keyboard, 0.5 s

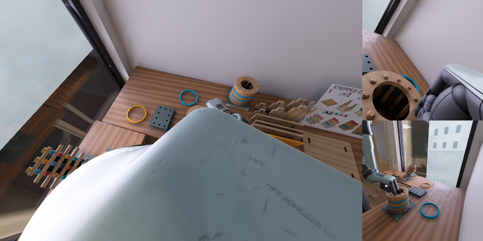R 165 682 389, -8 97 25, -33 -26 91, 0, tips 27 52 97, 23 57 149, 8 52 90, -14 48 80. Base. Head -57 64. Camera 1673, 0 90 44, 100 0 0

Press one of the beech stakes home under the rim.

> a18 r25 w24
